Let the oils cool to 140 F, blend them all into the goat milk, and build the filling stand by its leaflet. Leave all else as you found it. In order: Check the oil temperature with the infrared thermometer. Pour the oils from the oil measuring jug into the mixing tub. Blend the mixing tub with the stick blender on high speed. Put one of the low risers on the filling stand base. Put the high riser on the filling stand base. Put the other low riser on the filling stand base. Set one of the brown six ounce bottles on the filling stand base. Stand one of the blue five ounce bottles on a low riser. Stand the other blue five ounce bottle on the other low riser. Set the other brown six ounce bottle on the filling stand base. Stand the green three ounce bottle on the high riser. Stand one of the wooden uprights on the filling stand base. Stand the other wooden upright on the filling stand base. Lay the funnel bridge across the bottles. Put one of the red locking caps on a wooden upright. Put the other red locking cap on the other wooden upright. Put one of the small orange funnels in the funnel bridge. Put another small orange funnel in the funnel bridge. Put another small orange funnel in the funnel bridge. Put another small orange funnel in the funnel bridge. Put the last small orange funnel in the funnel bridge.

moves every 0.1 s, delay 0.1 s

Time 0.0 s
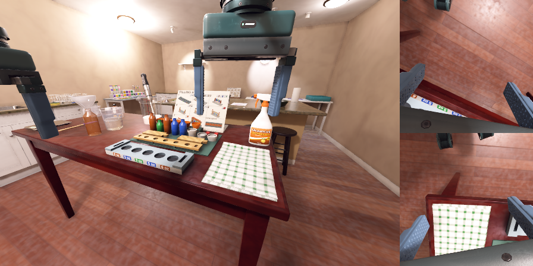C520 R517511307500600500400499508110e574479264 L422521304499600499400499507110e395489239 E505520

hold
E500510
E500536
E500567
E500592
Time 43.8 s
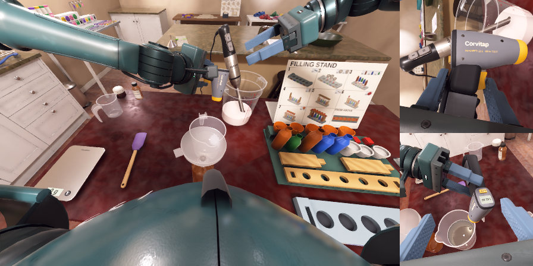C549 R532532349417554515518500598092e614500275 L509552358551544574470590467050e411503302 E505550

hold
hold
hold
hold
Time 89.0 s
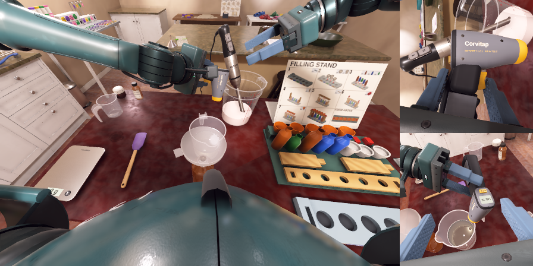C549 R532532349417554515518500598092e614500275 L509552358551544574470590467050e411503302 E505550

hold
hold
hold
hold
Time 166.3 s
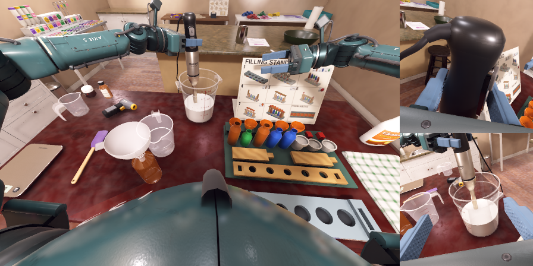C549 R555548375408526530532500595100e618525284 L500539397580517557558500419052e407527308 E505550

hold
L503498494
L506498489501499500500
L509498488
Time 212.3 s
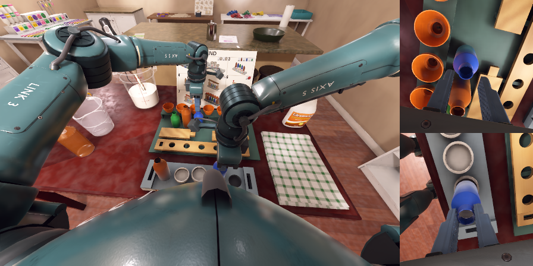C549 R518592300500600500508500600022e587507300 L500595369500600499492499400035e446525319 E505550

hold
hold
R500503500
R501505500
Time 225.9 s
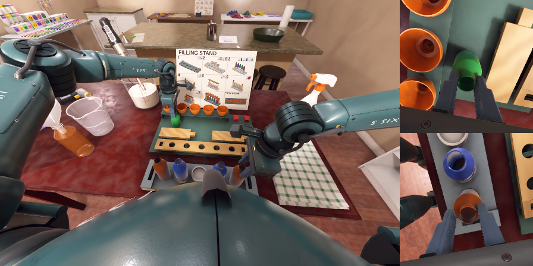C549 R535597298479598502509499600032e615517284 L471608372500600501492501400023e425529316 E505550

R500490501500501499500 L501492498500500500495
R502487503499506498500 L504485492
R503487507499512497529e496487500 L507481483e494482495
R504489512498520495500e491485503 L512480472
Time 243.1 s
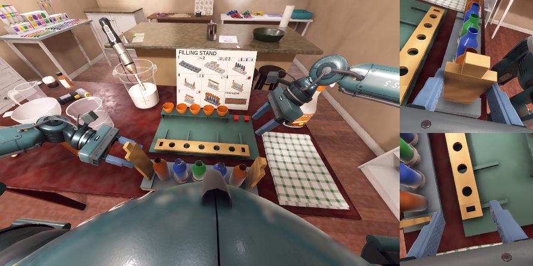C549 R550584332454588504508500600063e625530275 L454592304587548488489496401055e369538251 E505550

L505500498502500505500
L505501498502499505500
L504501498502499504500
L504501498501500504500
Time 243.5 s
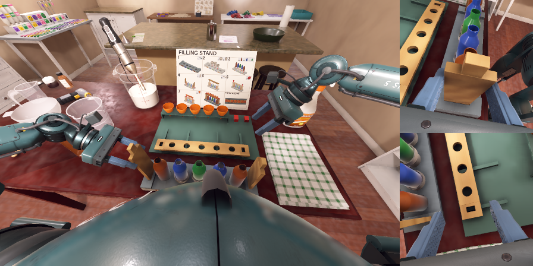C549 R550584332454588504508500600063e626530275 L456592303583555491490498401055e369538250 E505550

L505501499501500504500
L505502498502500504500
L505502498502500504500
L503503498
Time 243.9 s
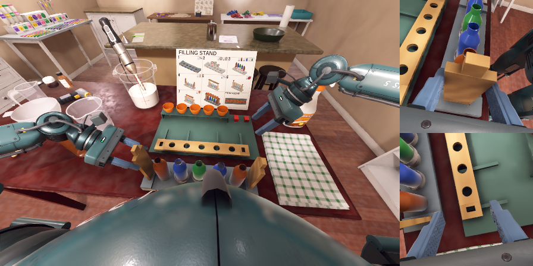C549 R550584332454588504508500600063e626530274 L458593302579560492490500400055e369538250 E505550

L501505499
L501506500
L501506500
L501506500
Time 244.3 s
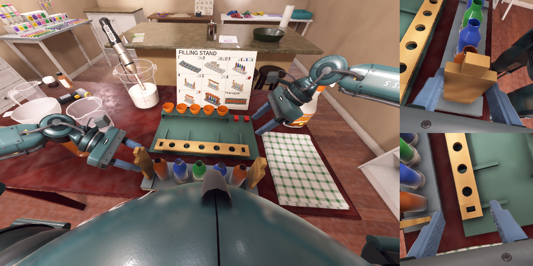C549 R550584332454588504508500600063e626530275 L459595302579561492490500400055e369538251 E505550

L500505499
L500503499
hold
L501500500
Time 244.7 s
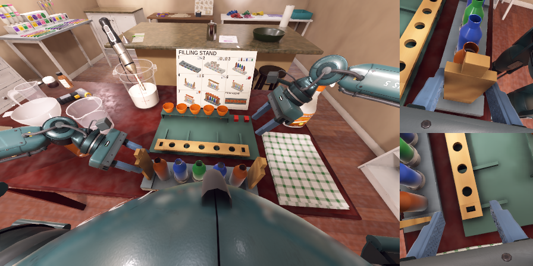C549 R550584332454588504508500600063e626530274 L458597302579561493490500400055e369539252 E505550

hold
L501500500499500500511
hold
L500500500500500500500
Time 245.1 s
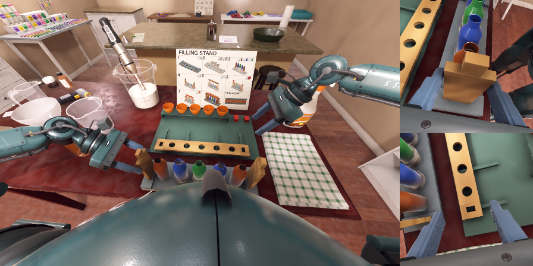C549 R550584332454588504508500600063e626530275 L459597302579561492490499400065e369539252 E505550

hold
L499499500
L495496501
L491492502
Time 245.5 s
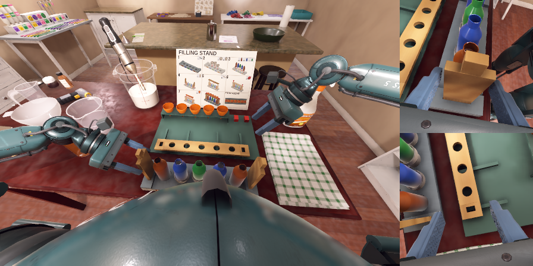C549 R550584332454588504508500600063e626530275 L458597302579561492490500400066e369539252 E505550

L487488506500500502500
L486484513500500504500
L490483524501500507500
L496484535501500511497
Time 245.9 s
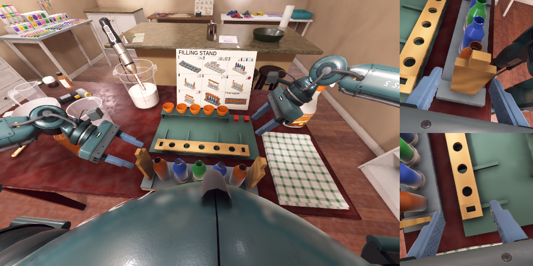C549 R550583332454588504508500600063e626530275 L453591307576565492491499400066e369538250 E505550

L504487546501500516500e510498549
L510489552501500518500e517493560
Re500500500 L512492549502500517500e522490557
L511493541502500515500e522489545
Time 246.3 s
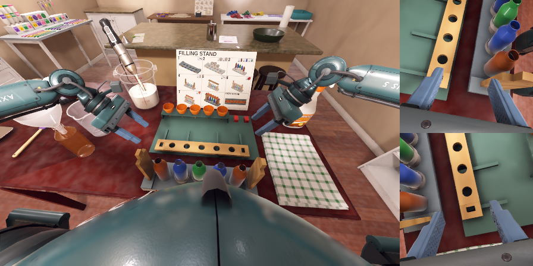C549 R550584332454588504508500600063e625530274 L455587326559581494491499400063e373537269 E505550

L508494529501499511500
L504496518501499506500
L501499508501500503500
L500500502
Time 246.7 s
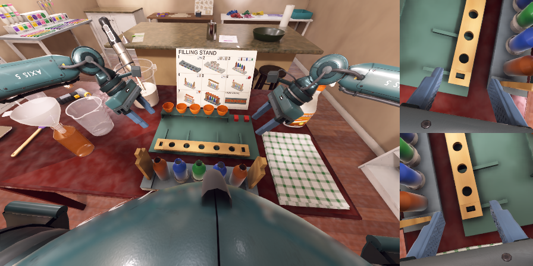C549 R550583332454588504508500600063e625530274 L457583338546588495492499400063e381533284 E505550

hold
hold
hold
hold
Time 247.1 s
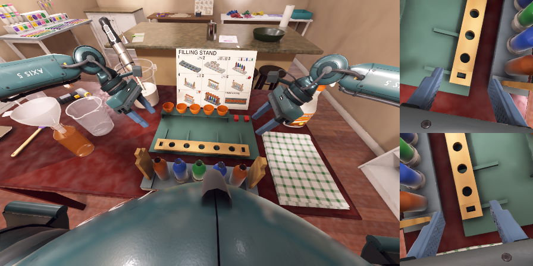C549 R550583332454588504508500600063e626530274 L457583338546589496491499400063e381532284 E505550

R500503500 L500503500
R500508500e500506500 L500508500e500509500
R500515500e500514500 L500516500e500517500
R500522500e500520500 L500522500e500521500
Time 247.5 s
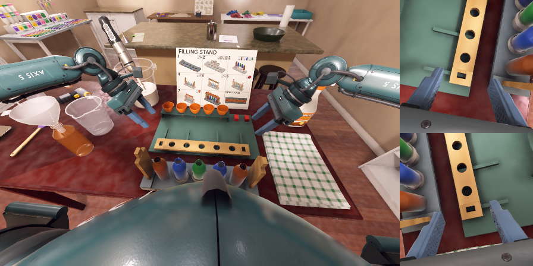C549 R550584333454588504508500600063e626529275 L457584338546589496491500400063e381532284 E505550

R500527500e500523500 L500526500e500522500
R500526500e500524500 L500526500e500523500
R500523500e500523500 L500523500e500523500
R500522500e500522500 L500522500e500523500
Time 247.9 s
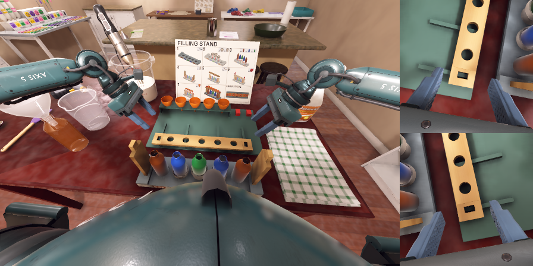C549 R550585332453588504508500600063e625529275 L457586338546589495491499400063e381532284 E505550

R500520500e500521500 L500521500e500522500
R500520500e500521500 L500520500e500521500
R500520500e500520500 L500519500e500520500
R500519500e500519500 L500519500e500519500
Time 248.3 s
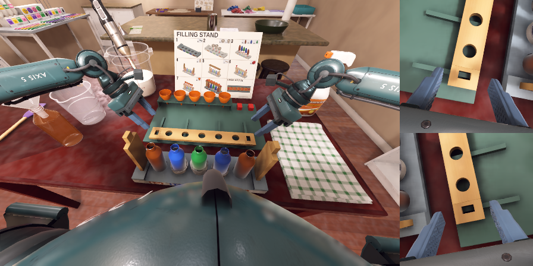C549 R550585332454588504508500600063e626529275 L457586338546589495491499400063e381533284 E505550

R500518500e500519500 L500518500e500519500
R500514500e500518500 L500515500e500518500
R500508500e500512499 L500508500e500512500
hold
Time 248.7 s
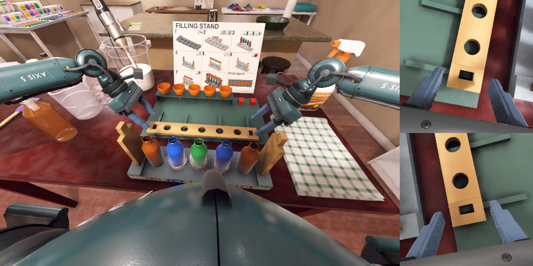C549 R550584332453588504508500600063e626530275 L457585338546589495491499400063e381533284 E505550

hold
hold
hold
hold
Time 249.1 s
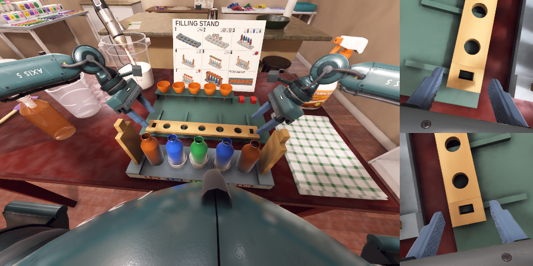C549 R550583332454588504508500600063e625529274 L457583338546589496491500400063e381532284 E505550

R500504499 L500504500
R500507499 L500507499500500499500
R500513499 L500514499
R500518498 L500519499
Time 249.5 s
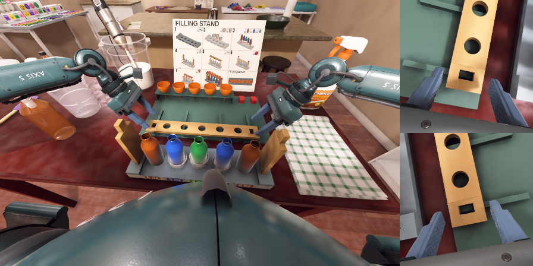C549 R550585332454588504508500600063e626530274 L457585338547588495491500400063e381533284 E505550

R500518499 L500518499
R501513500 L500513500
R500507500 L500507500
R500503500
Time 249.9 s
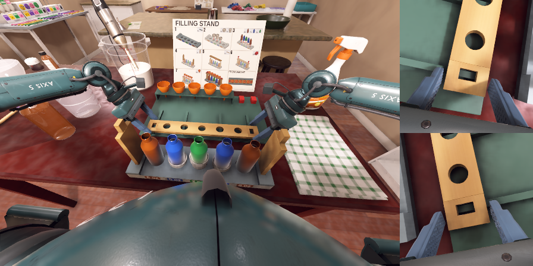C549 R550592332454588504508500600063e626532275 L457592338547588495491499400063e381535284 E505550

hold
R500500500500500500488 L500500500501500500488
hold
hold
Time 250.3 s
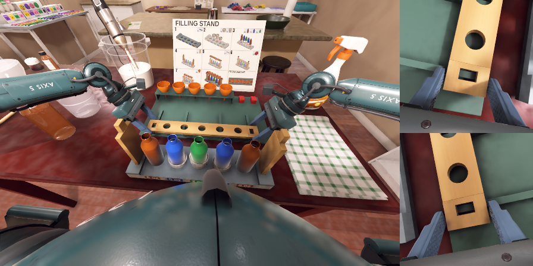C549 R550592332454588504508500600057e626533275 L457592337547588496491500400056e381536284 E505550

hold
R500499500 L500499500
R500496500500500500493 L500496500500500500493
R500491500500500500504 L500491500500500500504
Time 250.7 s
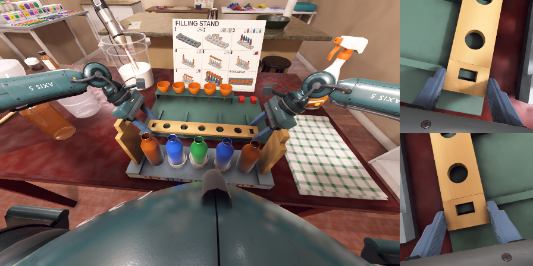C549 R550592332454588504508500600056e626533275 L457592337547588496491500400056e381536284 E505550

R500484499 L500484499
R500477498 L500477498
R500469495 L500469495
R500463492 L501461491
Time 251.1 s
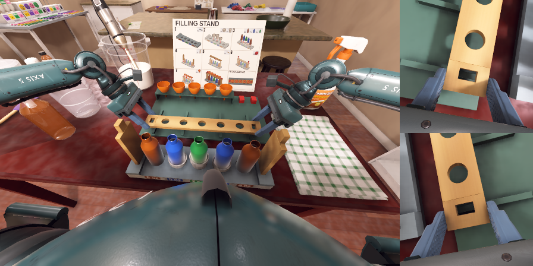C549 R550584331454588504508500600056e626531274 L457584337547588496491500400056e380534283 E505550

R500457488e503484491 L501456487
R500455485e503482490 L502453483499500499500
R500453483 L502452481
R499455481 L502453479
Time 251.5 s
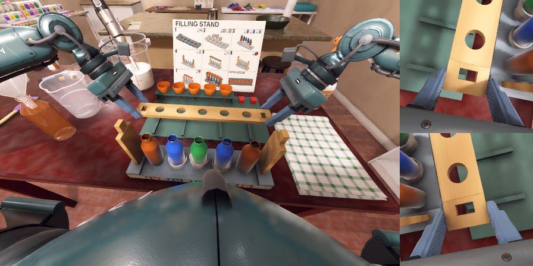C549 R550565326453588504508500600056e627525270 L457565331546589497492501400056e379529281 E505550

R498460478 L501459476
R497467474 L500466471
R496478468 L500477466
R496488464 L500487462e490498479
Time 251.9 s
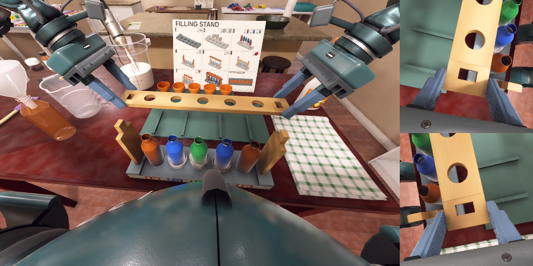C549 R550549315454589503507500600056e629520265 L457549320546589497493501400056e377526276 E505550

R495496465 L499495463499502498500
R495500468 L499500467
R496504477 L500504476
R497505486 L501505484
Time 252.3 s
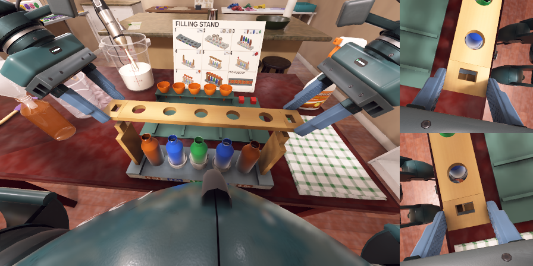C549 R549548300454589504508500600056e632521257 L456547306547588497493501400056e373527267 E505550

R498505493 L502505491
R498505498 L502505496
hold
hold
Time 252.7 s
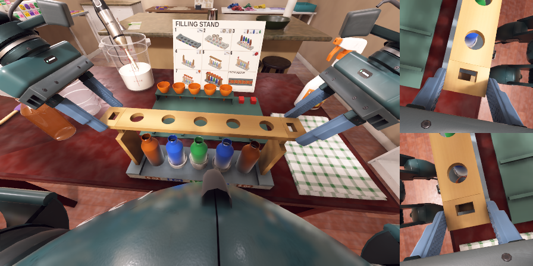C549 R548549297454589503508500600056e633523255 L456549302547588497493500400056e372528264 E505550

L502501500
hold
hold
R497502501 L502503501
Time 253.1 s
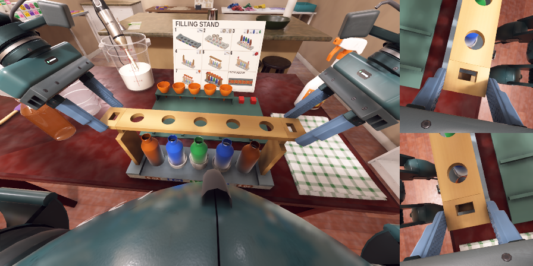C549 R548549297454589503508500600056e633523255 L456549302547588497492500400056e372528264 E505550

R496504501 L501505502
R495504501e499497501 L500506502
R496504501 L501505502
R497503501 L502504501
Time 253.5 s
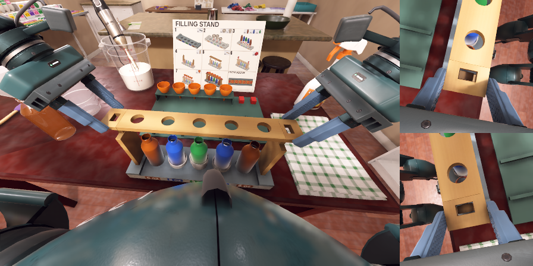C549 R548551297454589503508501600056e633522255 L455551303547588496492500400056e372529264 E505550

R498504501 L502504500
R498505500 L502506500
R498506500 L502507500
R498506501 L502507500
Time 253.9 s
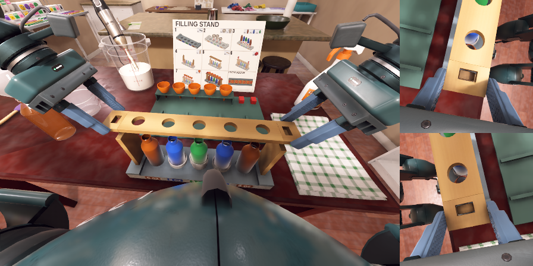C549 R548552297454589503508501600056e633522255 L455552303547588496492500400056e372529263 E505550

R498506501 L502507500
R497506500 L502507500
R497506500 L502507500
R498506501 L503507500
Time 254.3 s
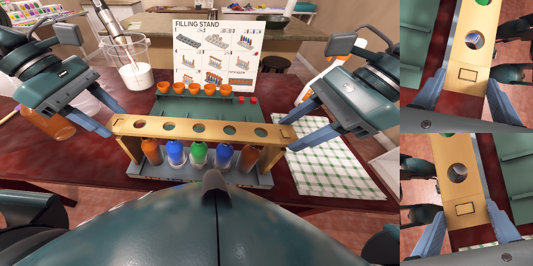C549 R548555297454589503508501600056e634523254 L455555303547588496491500400056e371530263 E505550

R498507501 L503507500
R498507500 L502507500
R497505500 L502506500
hold
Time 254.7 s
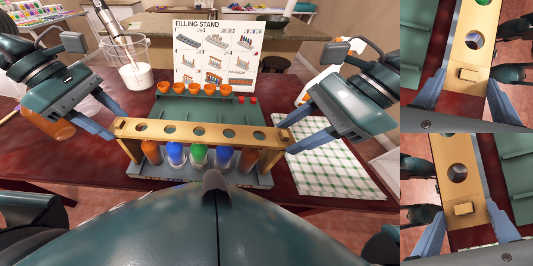C549 R548557297454589503509501600056e634524254 L455557303547588496491500400056e371531262 E505550

hold
hold
R498502501500500501510 L503501500500500500510
R498502501500500501508 L503501500500500500508
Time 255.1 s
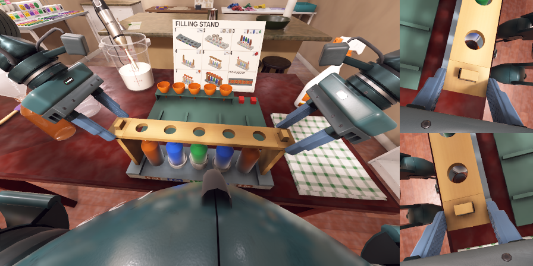C549 R548558297454589504508500600056e634524254 L455558303547588496491500400056e371531262 E505550

R498502500
R499500500 L500501500
R500498500 L500498500
R500493501 L500493500
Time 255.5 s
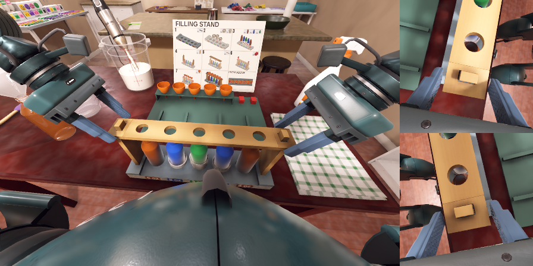C549 R547558297453588504508501600064e634525254 L456558303547588496491500400064e371531262 E505550

R501488503 L498488504
R502483508 L495484510500500502500
R503483517500500499476 L491483520500500504500
R505489527500500497500 L486487532500500506500
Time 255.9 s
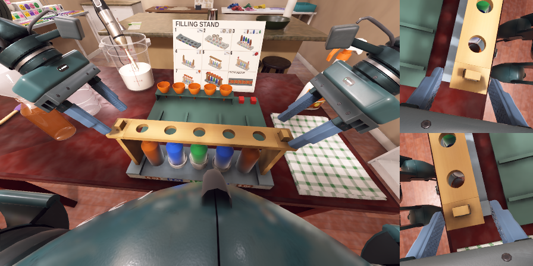C549 R548552300454588504509500600064e633523256 L454552306545589496492500400064e372529265 E505550

R507499537500500496500e490490521 L481492543500500507500
R508511544500500496500e489494523 L478498550501501509500e514487527
R509519548500500496500e488498526 L476502555501501511500e516486527
R510524549500500496500 L475503557502500511500
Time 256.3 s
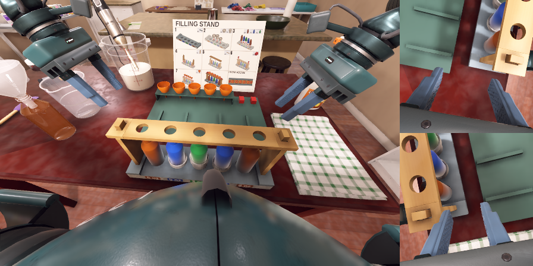C549 R550553317459591503508500600040e629519265 L446549325534594496491499400064e377525275 E505550

R510525550500500496500 L475503554502500510500
R509525549500500495500 L478503547501500509500
R509526549500500495500 L483502537501500508500
R509527549500500496500 L488502526501500506500
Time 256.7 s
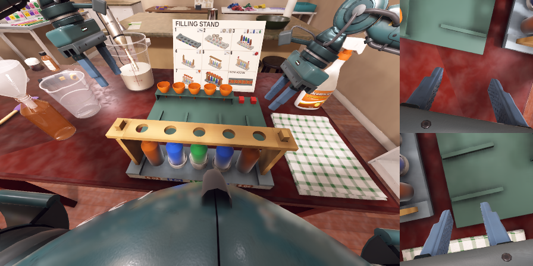C549 R554563338465594502508500600040e622521277 L436550347521598497491499400064e385521287 E505550

R510526549500500496500e476505529 L493501516
R510526549500500495500e472505530 L496500507
R509526549500500495500e468509531
R509527550500501495500e463511530
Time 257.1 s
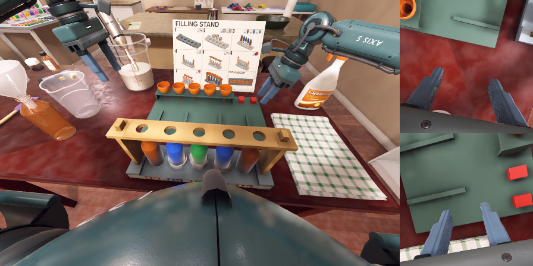C549 R558574359471596502508501600040e611523290 L433550353518598497491499400064e389519291 E505550

R509525548501501496500e459514531
R508522542501500496500
R506518532500500497500
R504513522500500498500
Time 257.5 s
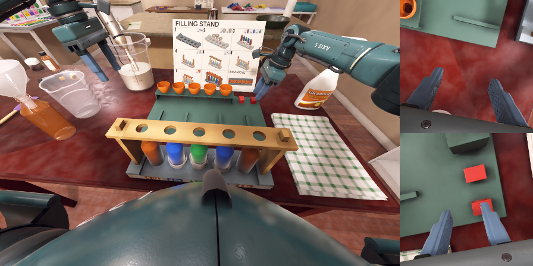C549 R562584379477597502508500600040e593529303 L433550353518598498491499400064e388519291 E505550

R503508514
R502504506501500499500
hold
R500500500
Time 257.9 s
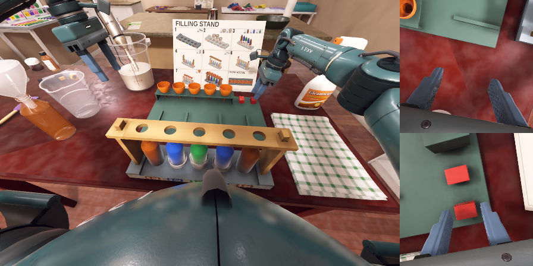C549 R563587383478598502508500600040e582533308 L433550353518598498491499400064e389519291 E505550

hold
R500502500
R500505500
R501509500
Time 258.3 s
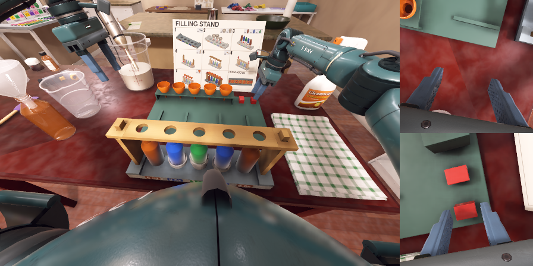C549 R562587383478598502508499600040e583533307 L433550353518598498491499400064e389519291 E505550

R501514499499501499500
R501515499
R500512499
R500508499500500500485
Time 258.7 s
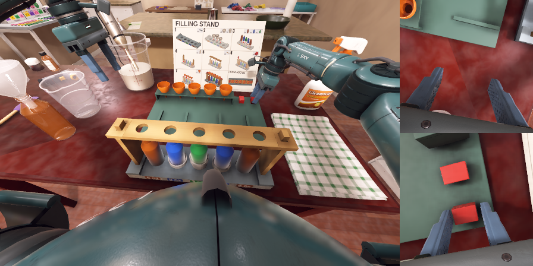C549 R563593383479598502509500600040e583535308 L433550353518598498491499400064e388519291 E505550

hold
hold
hold
R499498500
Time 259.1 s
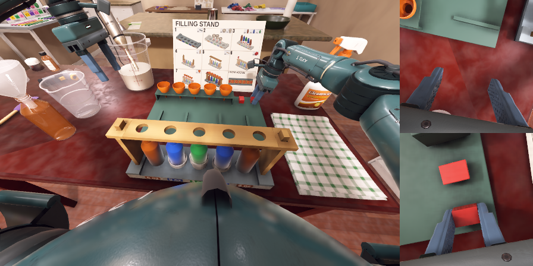C549 R563594383479598502509500600032e583536308 L433550353518598498491499400064e388519291 E505550

R498493499
R494488496500500500490
R487482491500500501500
R478479484499500502500
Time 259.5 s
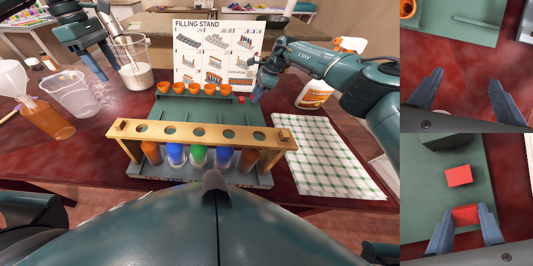C549 R561590382479598502509500600032e584534307 L433550353518598498491499400064e388519291 E505550

R468477476499500503500
R459478470499499504500
R455479467498499504500
R453480466498500504500
